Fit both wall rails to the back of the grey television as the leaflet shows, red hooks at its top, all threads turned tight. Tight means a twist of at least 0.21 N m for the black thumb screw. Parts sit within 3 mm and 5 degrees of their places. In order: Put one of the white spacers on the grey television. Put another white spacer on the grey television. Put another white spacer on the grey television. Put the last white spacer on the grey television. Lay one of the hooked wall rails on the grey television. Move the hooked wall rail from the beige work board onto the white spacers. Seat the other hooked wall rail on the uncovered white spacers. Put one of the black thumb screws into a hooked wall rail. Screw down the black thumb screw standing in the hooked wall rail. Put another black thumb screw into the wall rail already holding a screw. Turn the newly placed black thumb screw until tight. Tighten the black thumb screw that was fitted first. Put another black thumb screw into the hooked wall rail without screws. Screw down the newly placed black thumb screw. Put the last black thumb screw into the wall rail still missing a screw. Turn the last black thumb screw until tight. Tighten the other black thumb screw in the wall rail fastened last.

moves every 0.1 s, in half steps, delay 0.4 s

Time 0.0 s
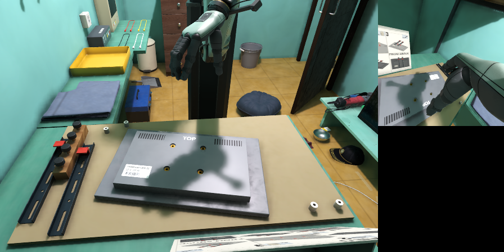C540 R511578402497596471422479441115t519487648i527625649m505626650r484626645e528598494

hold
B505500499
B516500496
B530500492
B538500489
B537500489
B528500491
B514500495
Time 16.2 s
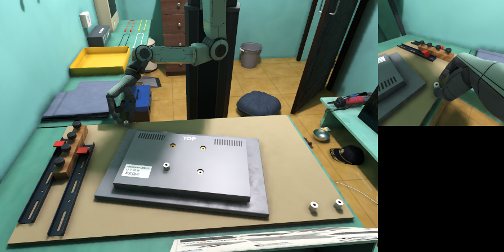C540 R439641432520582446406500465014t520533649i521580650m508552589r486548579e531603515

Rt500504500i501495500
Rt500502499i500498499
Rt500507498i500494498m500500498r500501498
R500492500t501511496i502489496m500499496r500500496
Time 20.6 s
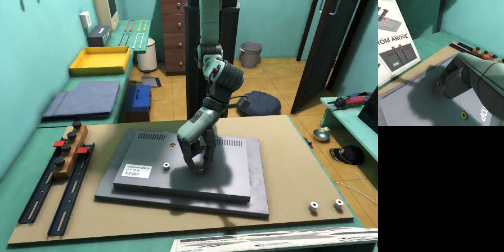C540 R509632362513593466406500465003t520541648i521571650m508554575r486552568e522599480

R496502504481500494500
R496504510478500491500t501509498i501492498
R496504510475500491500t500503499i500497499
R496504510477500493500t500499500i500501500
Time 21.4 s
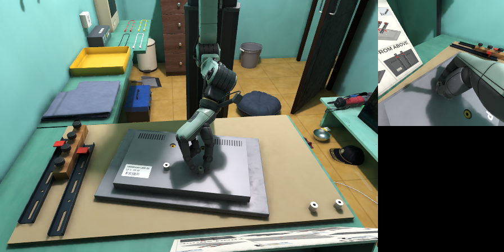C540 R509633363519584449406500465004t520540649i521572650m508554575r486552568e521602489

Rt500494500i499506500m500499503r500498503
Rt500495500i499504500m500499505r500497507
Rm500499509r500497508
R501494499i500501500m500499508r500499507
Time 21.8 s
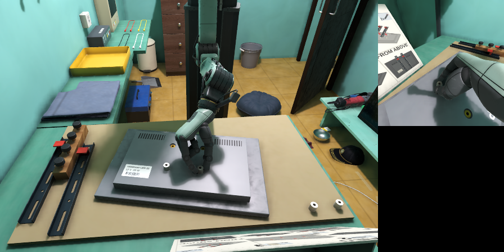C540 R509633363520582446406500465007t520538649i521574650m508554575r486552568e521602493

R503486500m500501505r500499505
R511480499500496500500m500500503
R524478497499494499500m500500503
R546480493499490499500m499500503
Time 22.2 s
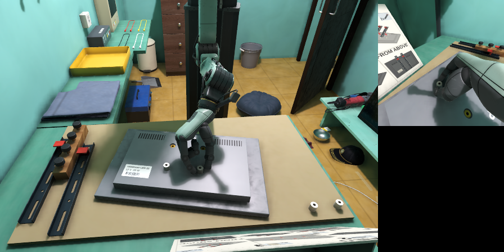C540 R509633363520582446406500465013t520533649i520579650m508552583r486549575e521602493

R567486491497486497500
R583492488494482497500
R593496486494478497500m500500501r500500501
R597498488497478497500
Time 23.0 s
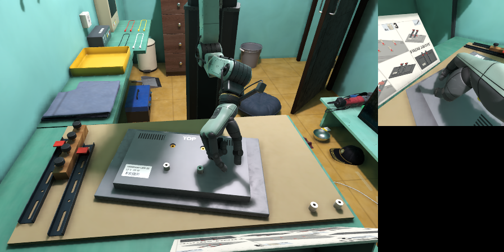C540 R532627360531579447414500449014t520533649i521580650m508552589r486548580e523602492

R580498489496482496500
R559500491498486496500
R539498495498490496500
R518498498
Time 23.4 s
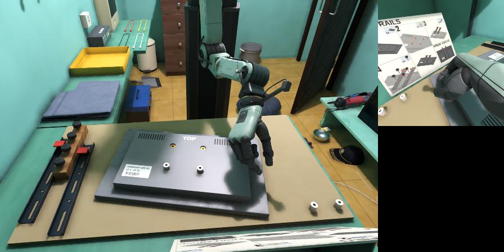C540 R554626357541577451424500435014t520533649i521580650m508552589r486548580e526601489

R506498500500498500500
hold
R500500500
hold
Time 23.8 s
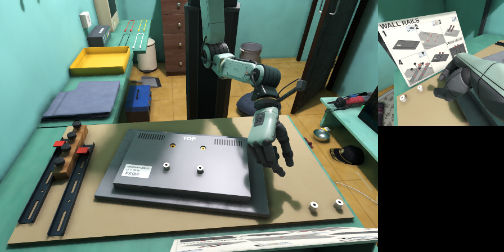C540 R566626356547575454430500429014t520533649i521580650m508552589r486548580e529601486

R505506494
R511514485
R519522476
R527528467
R529530464500502500500
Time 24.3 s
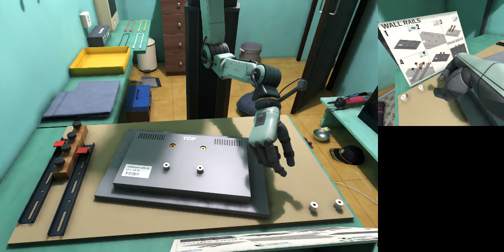C540 R567626356547575454430500428014t520533649i521580650m508552589r486548580e529601486

R527528467
R520522475
R513514482
R508506491
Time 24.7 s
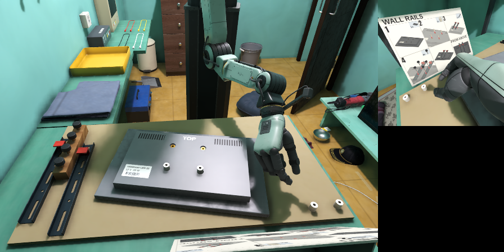C540 R571631351548575454430500428014t520533649i521580650m508552589r486548580e531599481

hold
hold
R507506493
R513514485
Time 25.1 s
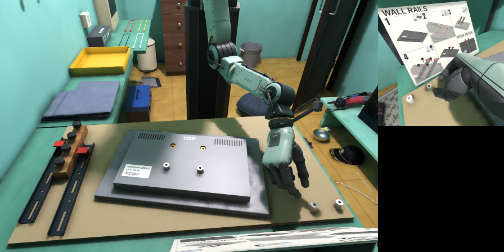C540 R576636345547575454430500429014t520533649i521580650m508552589r486548580e535597475

R519518479
R520520478
R517516481
R516512485t500502500i500498500
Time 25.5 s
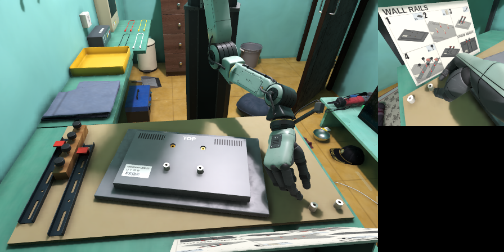C540 R577637344547575454430500429014t520533649i521580650m508552589r486548580e535596474

R512510489t500505500i500495500
R507506493
R503502497t500504500i501495500
Rt500504500i501495500
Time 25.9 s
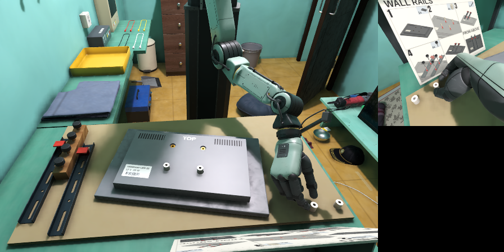C540 R581641340547575454430500429014t520533649i521580650m508552589r486548580e538593468

R500500500t500504500i501495500
Rt500501500i500497500
R500498500t500504499i500496499m500500499r500500499
R500492500t501509497i501491497m500500496r500500497
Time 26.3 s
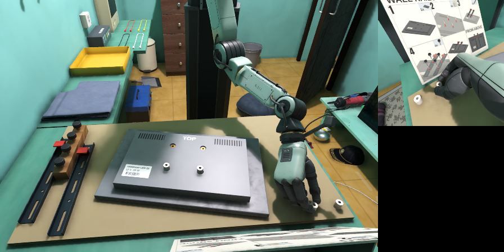C540 R583642338547575454430500429007t520538649i521575650m508552590r486548580e540592466

R496482502t501513496i502488496r500500496
R485472508m500500496r500500496
R471468517t501513496i502487496m500500496r500500496
R451468531m500500496r500500497
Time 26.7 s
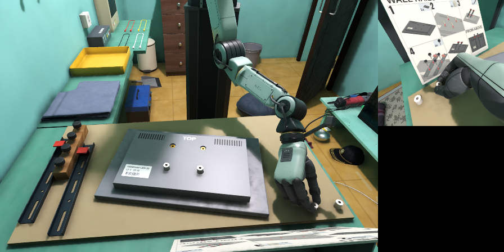C540 R583642338547575454430500429004t520539649i521572651m508552589r486548580e540592466

R433466539499498499500m500500496r500501497
R419470546m500500496r500501497
R413474549500498500500
R411478552m500500497r500501497
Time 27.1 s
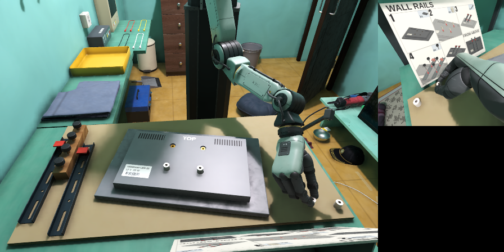C540 R579637340547575454430500429002t519541648i522571650m508553584r486548575e538594469

R411480552500498500500
R409486553m500501497r500501498
R409490553500498500500
R411494552500498500500r500502499
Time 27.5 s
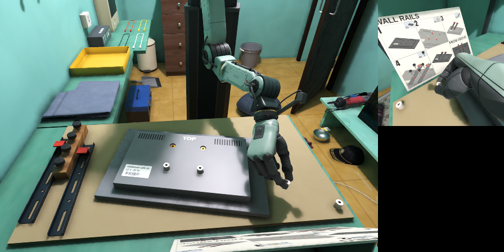C540 R563630349548575454431500428002t519541648i521571650m508553579r486549571e529599482

R408496552500498500500
R408500552500498500500
R411504552
R411506552500498500500
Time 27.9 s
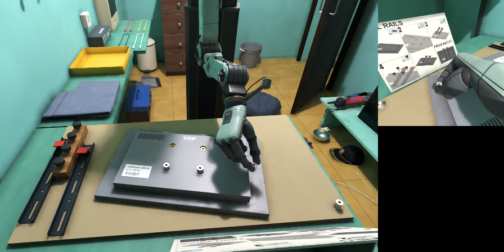C540 R543626361549575455432500427002t519541648i521571650m508554576r486550568e522603495

R409506553
R409508553
R411510552501498501500
R411508552
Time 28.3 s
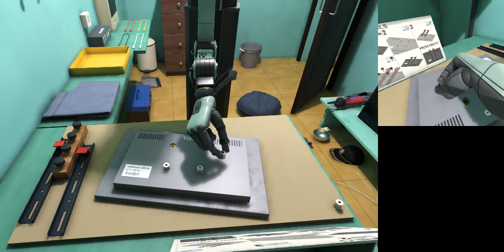C540 R522626372550575455433500426003t519541648i521571650m508554576r486552568e520604507

R411508552
R418508547500498500500
R430508539
R451506528
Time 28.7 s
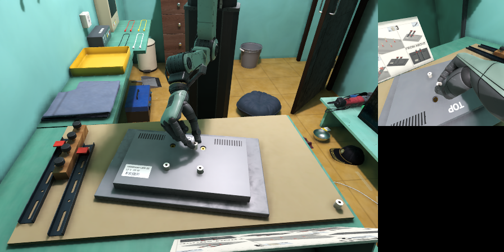C540 R502627384550574456434500425003t519541648i521571650m508554576r486552568e521604513

R468502517501500501500
R485502508
hold
hold
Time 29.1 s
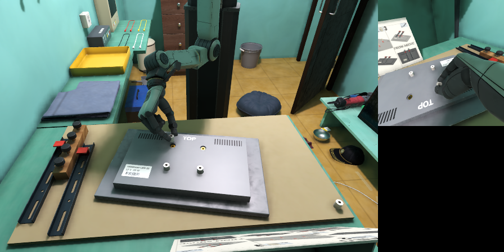C540 R484629394551574457435500424003t519541648i521571650m508554576r486552568e522604513

hold
R509500492504500504500
R519500482509500511500
R526498475511500515500
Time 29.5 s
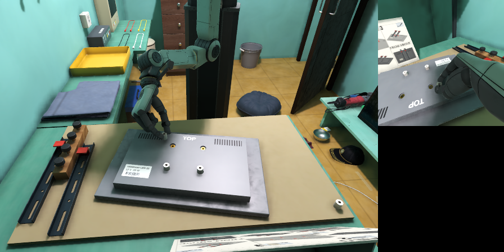C540 R479630397551575457435500424003t519541648i521571650m508554576r486552568e522604512

R530498473512500516500
R527502476512500514500
R519504482509500511500
R511506491508500509500t503512497
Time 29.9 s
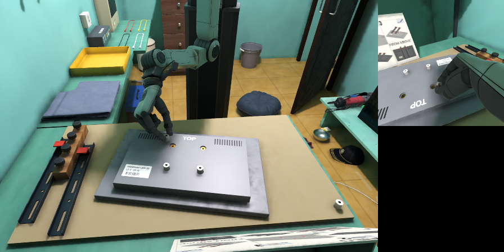C540 R482630394547579460435500424003t519541648i521571650m508554576r486552568e521604511

R507508495506500508500
R503506497504500504500
R503504497503500503500
R503502500
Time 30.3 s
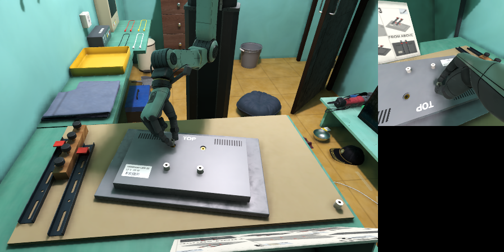C540 R487631390538586467435500424003t519541648i521571650m508554576r486552568e520604509

hold
R501502501497498495500
R499502501492498491500
R495504503488500486500
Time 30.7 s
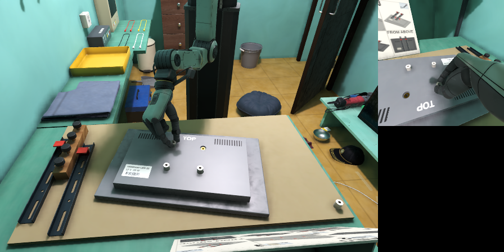C540 R487632390535589470435500424003t520540649i521571650m508554576r486552568e519604508

R493506505485500481500t501509497i502491497
R493506507482500481500t500503499i500497499
R493506507485502484500t500499500i499500500
R496504504492502491500i499501500
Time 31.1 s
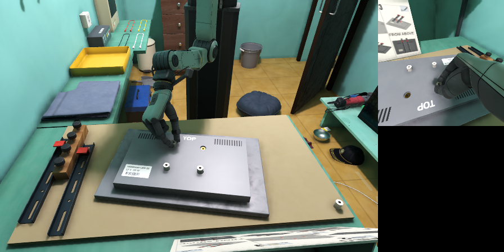C540 R488632390540586467436500423003t520540649i521571650m508554576r486552568e520604509

Rt500499500i500501500
hold
R500500500500500500500t500497500i500503500
Rt500493500i499508500m500499503r500498503
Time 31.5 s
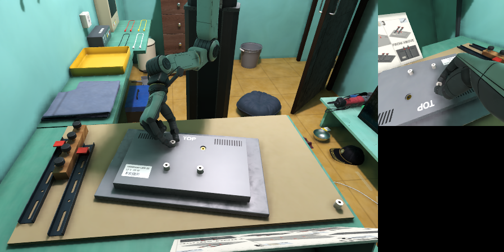C540 R486633391550575457435500424005t520539649i521572651m508554576r486552568e521604512

Rt500495500i499506500m500500505r500497507
Rm500497506r500497508
Rm500500506r500499507
R501494499m500501505r500500505
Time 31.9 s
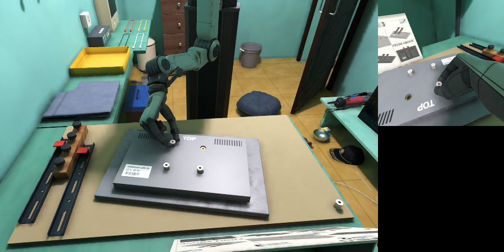C540 R486633391550575457435500424008t520537649i521574650m508554576r486552568e522604512

R501486499m500501505
R512480495m500500503
R526480489m500500503
R548484479m500500503
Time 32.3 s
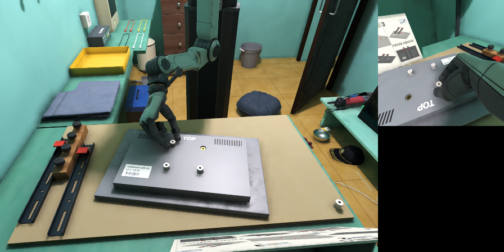C540 R486633391550575457435500424014t520533649i520580651m508552583r486549577e522604512

R568492469
R583496464
R590498462499498499500
R593500460
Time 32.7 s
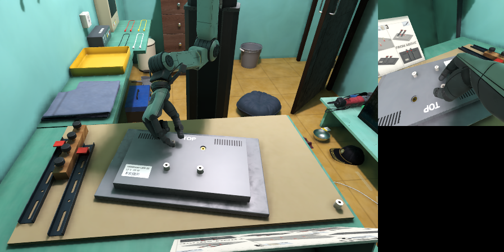C540 R491629389550575457435500424015t520532649i520580651m508553588r486549579e521604512

R593500460
R593498460
R593496460r500500501
R593498460
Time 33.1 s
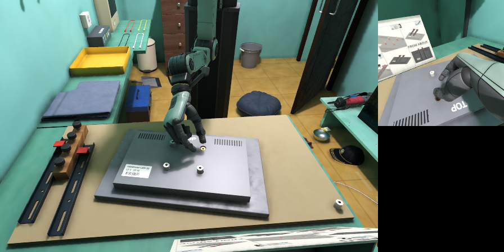C540 R509628381551575457435500424014t520532649i520580651m508552589r486549579e521604512

R593498460
R593500460
R593502460
R593504460
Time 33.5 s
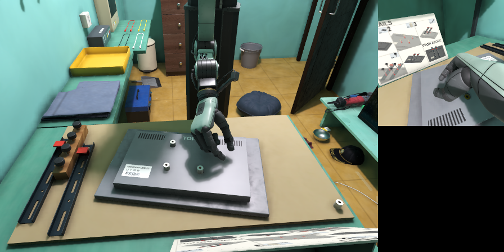C540 R530628372551575457435500424014t520532649i520580651m508552589r486549580e520604508

R591506461
R591510461
R590512460
R591516461
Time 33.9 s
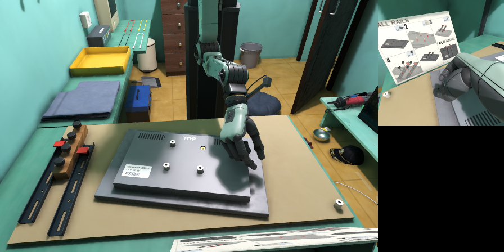C540 R551628363551575457435500424014t520532649i520580651m508552589r486549580e522603498

R591520461
R583520464
R572518468
R553514477
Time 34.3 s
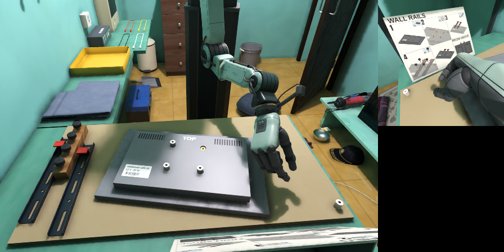C540 R572631354551575457436500424014t520532649i520580651m508552589r486549580e529601486

R533508487
R515504492499498499500
hold
R499500501500500500500
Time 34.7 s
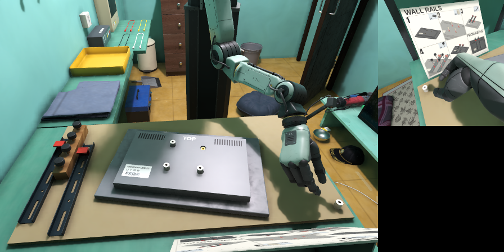C540 R590635347551575457436500423014t520532649i520580651m508552589r486549580e538596475

hold
R500502500
R505506494
R514512488
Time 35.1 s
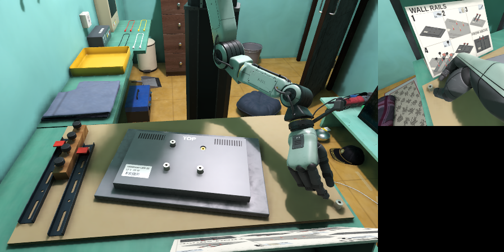C540 R593636345552574457436500423014t520532649i520580651m508552589r486549580e540594472

R520518483
R523520480
R520518483
R518514486t499501500i500497500
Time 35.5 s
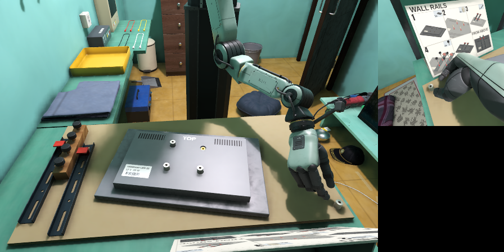C540 R594637345551574457436500423014t520532649i520580651m508552589r486549580e541594471

R512510489t500505500i501494500
R509506492t500505500i501493500
R504504496t500505500i501493500
Rt500504500i501493500
